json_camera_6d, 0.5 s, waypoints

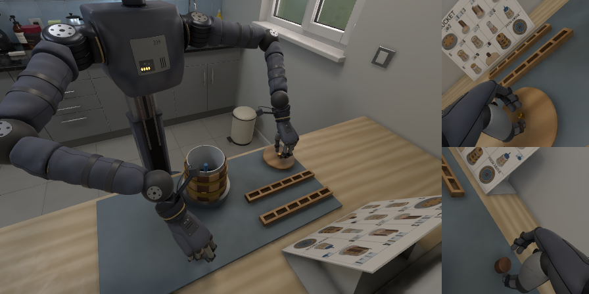R -61 271 564, -5 74 67, 79 44 -42, 46, tips 16 17 125, 23 77 126, 6 77 126, -10 40 67, -21 39 60. L 254 24 885, -4 74 67, -38 -63 67, 23, tips 15 -28 124, 23 -66 125, 6 -65 125, -10 -40 66, -21 -39 59. Base. Camera 1530, 5 -74 -67
{"right": {"position": [-0.061, 0.271, 0.564], "rotation": [0.606, -0.512, 0.608, 0.794, 0.436, -0.425], "gripper": 0.046, "thumb": [0.016, 0.017, 0.125], "index": [0.023, 0.077, 0.126], "middle": [0.006, 0.077, 0.126], "ring": [-0.010, 0.040, 0.067], "little": [-0.021, 0.039, 0.060]}, "left": {"position": [0.254, 0.024, 0.885], "rotation": [-0.923, 0.226, -0.313, -0.383, -0.631, 0.674], "gripper": 0.023, "thumb": [0.015, -0.028, 0.124], "index": [0.023, -0.066, 0.125], "middle": [0.006, -0.065, 0.125], "ring": [-0.010, -0.040, 0.066], "little": [-0.021, -0.039, 0.059]}, "base": [0.000, 0.000, 0.000]}

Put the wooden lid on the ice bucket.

{"right": {"position": [-0.061, 0.271, 0.564], "rotation": [0.606, -0.512, 0.608, 0.794, 0.436, -0.425], "gripper": 0.046, "thumb": [0.015, 0.017, 0.125], "index": [0.023, 0.077, 0.126], "middle": [0.006, 0.077, 0.126], "ring": [-0.010, 0.040, 0.066], "little": [-0.021, 0.039, 0.060]}, "left": {"position": [0.254, 0.029, 0.890], "rotation": [-0.922, 0.227, -0.313, -0.384, -0.630, 0.675], "gripper": 0.015, "thumb": [0.015, -0.032, 0.124], "index": [0.023, -0.061, 0.125], "middle": [0.006, -0.061, 0.125], "ring": [-0.010, -0.040, 0.066], "little": [-0.021, -0.039, 0.060]}, "base": [0.000, 0.000, 0.000]}
